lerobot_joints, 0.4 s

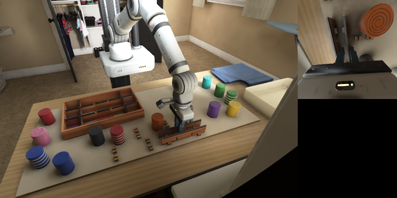R joints -8 57 75 -1 48 -79, 709 89 50, 0 -1 -100, -100 4 0, 18. Torso joints 483. Base. Camera 1115 -190 559, -76 27 -59, 36 93 -2
{"j1.pos": -8.0, "j2.pos": 56.5, "j3.pos": 75.3, "j4.pos": -0.6, "j5.pos": 48.3, "j6.pos": -79.4, "grip.pos": 17, "t1.pos": 482.7, "forward.pos": 0.0, "left.pos": 0.0, "turn_left.pos": 0.0}

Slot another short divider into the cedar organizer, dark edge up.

{"j1.pos": -7.9, "j2.pos": 56.9, "j3.pos": 75.4, "j4.pos": -0.3, "j5.pos": 47.9, "j6.pos": -80.0, "grip.pos": 0, "t1.pos": 482.7, "forward.pos": 0.0, "left.pos": 0.0, "turn_left.pos": 0.0}
